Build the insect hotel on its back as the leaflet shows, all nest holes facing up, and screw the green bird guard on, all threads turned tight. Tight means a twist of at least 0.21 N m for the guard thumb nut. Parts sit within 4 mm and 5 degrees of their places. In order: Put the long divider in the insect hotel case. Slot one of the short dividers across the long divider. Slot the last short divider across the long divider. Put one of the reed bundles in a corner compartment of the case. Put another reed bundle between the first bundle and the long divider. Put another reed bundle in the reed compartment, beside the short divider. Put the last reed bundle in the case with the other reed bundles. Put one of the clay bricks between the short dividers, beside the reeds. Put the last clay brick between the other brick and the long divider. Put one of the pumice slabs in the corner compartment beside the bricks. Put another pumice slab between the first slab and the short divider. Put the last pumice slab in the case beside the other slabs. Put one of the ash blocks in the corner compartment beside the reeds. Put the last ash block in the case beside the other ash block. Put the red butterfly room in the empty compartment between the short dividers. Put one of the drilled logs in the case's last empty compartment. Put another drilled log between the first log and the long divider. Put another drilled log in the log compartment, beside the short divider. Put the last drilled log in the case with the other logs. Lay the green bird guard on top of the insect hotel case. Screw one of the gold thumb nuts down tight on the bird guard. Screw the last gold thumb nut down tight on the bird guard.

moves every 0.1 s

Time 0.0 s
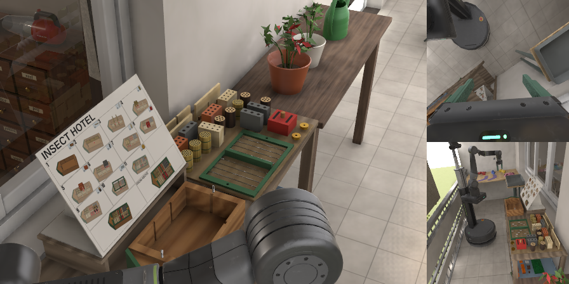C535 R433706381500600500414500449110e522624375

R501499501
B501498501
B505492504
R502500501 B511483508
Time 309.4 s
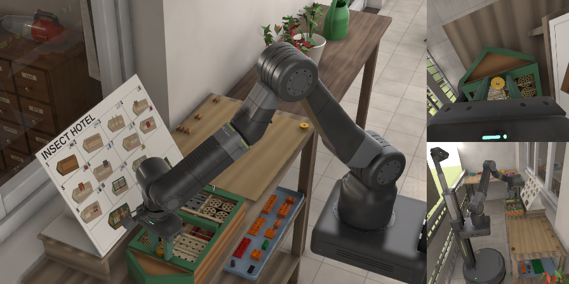C535 R467766508500600500419500558037e538649524

R502499501500446500500
R501499500500445500500
R501499500499445500500
R501499501499446500500
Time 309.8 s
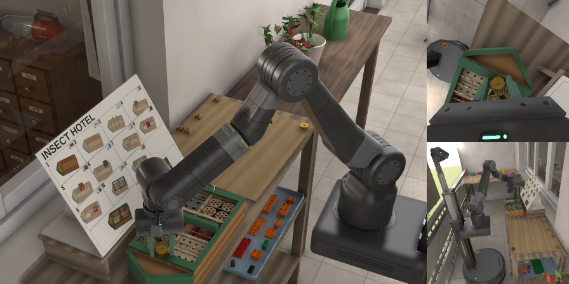C535 R467766508501600500402501479037e538649524

R501499501500446500500
R501499500500445500500
R501499500500445500500
R501499501500445500500
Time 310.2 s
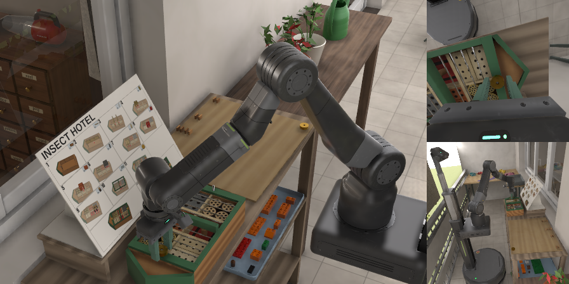C535 R467766508501600500442500419037e538649524

R502499501500445500500
R501499501500445500500
R501499500499445500500
R501499500499446500500
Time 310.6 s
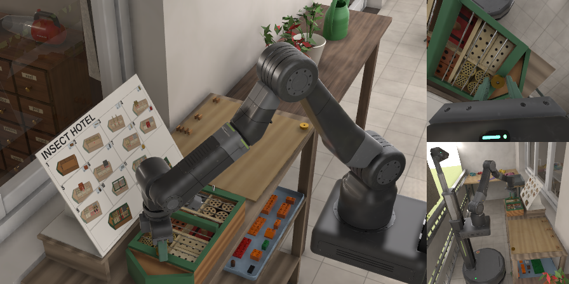C535 R467766508501600500532500405037e538649524

R501499501500446500500
R501499501500445501500
R501499500500445501500
R501499500500445500500
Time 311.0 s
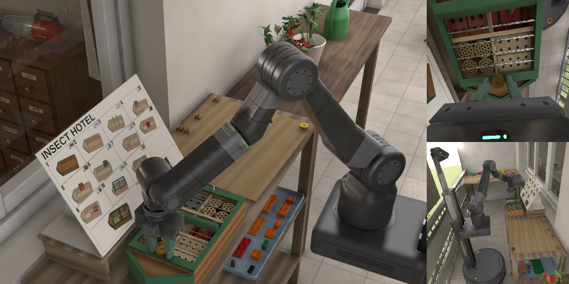C535 R467765508500600500592500460037e538649524

R501499501500445500500
R501499501500446500500
R502499501500446500500
R501500500500445500500
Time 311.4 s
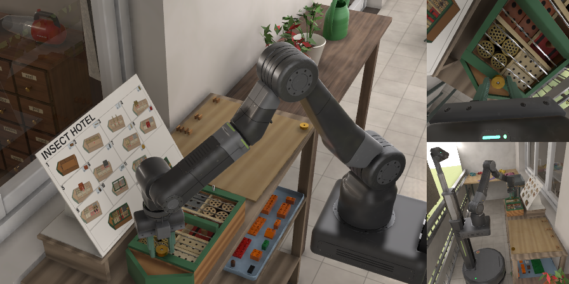C535 R467765508501600500595499531037e538649524

R501499500500445501500
R501499500500445501500
R501499501500445500500
R501500501500457500500
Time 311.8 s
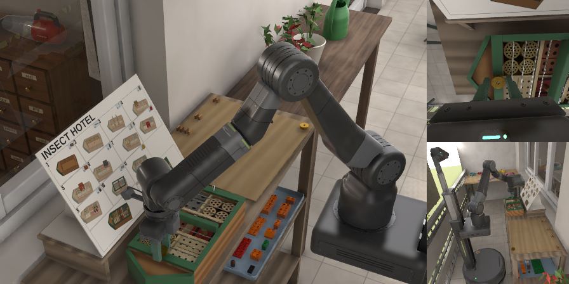C535 R467766508500600501530499595037e538649524

R501500501500476500500
R501499500500490500500
R501499500
hold
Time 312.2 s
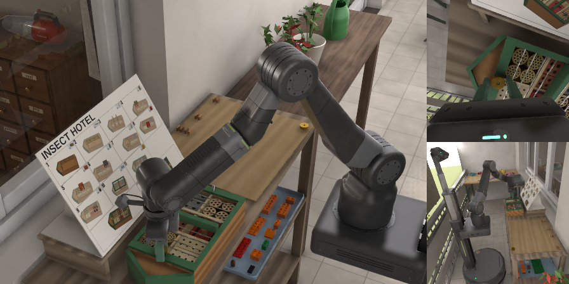C535 R467766508500600501508499600037e538649524

R502499501500500500492
hold
hold
R501500500499501500492
R501500500499501500492
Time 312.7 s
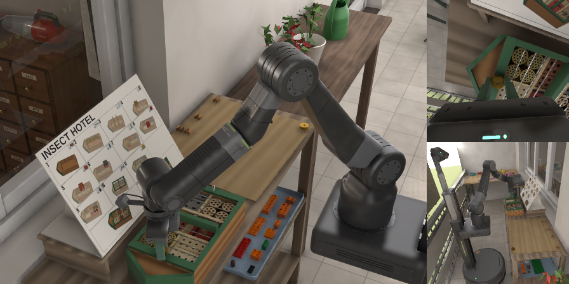C535 R467766508500600500508500600027e538649524

R501499500500500500500
R501499500500503500500
R501499500500522500492
R501499501500542500500
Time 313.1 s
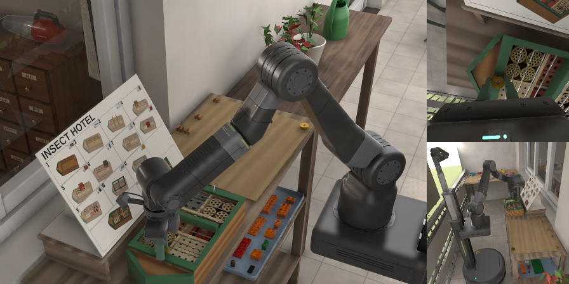C535 R467766508500600500515500599027e538649524

R501499501500550500500
R501499501500551500500
R501499501500551500500
R501499501500551500500
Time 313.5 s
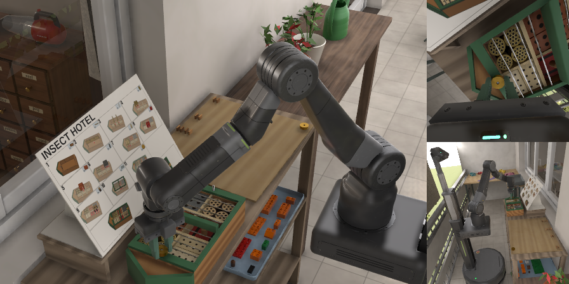C535 R467766508500600500584500554027e538649524

R501499501500551500500
R501499501501552500500
R501499501501552500500
R501499501500551500500
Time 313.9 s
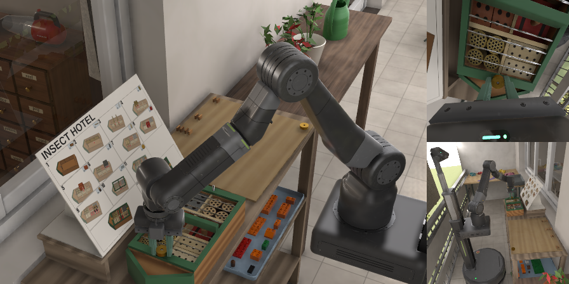C535 R467766508500600500599500488027e538649524

R501499501500551500500
R501499501500551500500
R501499500500552500500
R501499500500552500500
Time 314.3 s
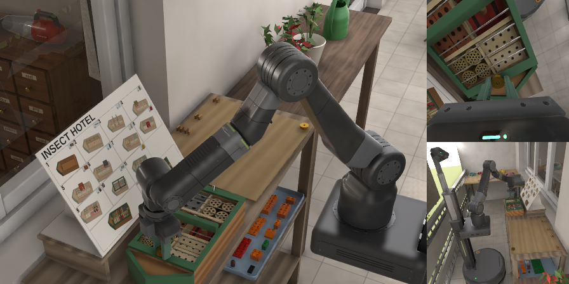C535 R467766508500600500554500416027e538649524

R501499500500551500500
R501499501500551500500
R501499501500551500500
R501499500500552500500
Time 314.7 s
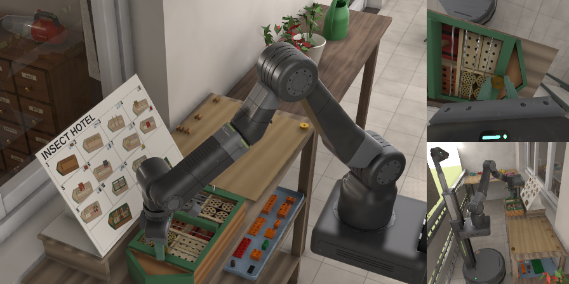C535 R467766508500600500479500402027e538649525

R501499500500552500500
R501499500500551500500
R501499500500551500500
R501499500500551500500
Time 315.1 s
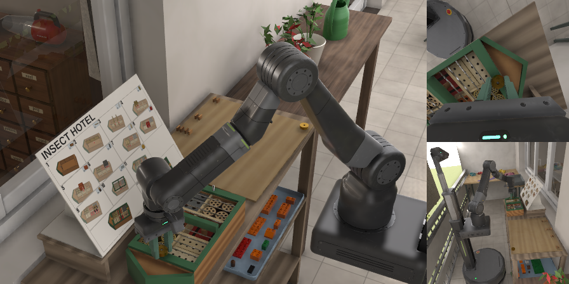C535 R467766508500600500422500438027e538649524

R501499500500552500500
R501499500500552500500
R501499500500551500500
R501499500500551500500
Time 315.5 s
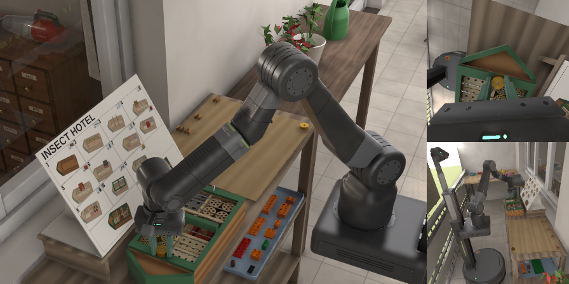C535 R467766508500600500402500521027e538649524

R501499500500552500500
R501499500500548500500
R501499500500529500500
R501499500500510500500
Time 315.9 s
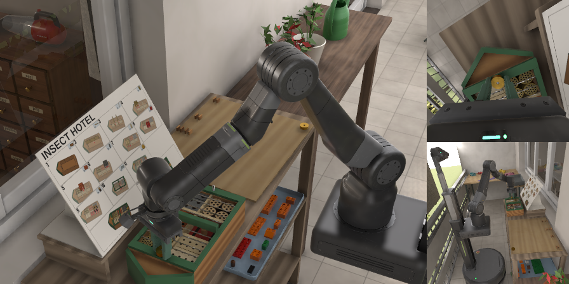C535 R467766508500600500433500574027e538649524

hold
hold
R501499500500500500510
hold
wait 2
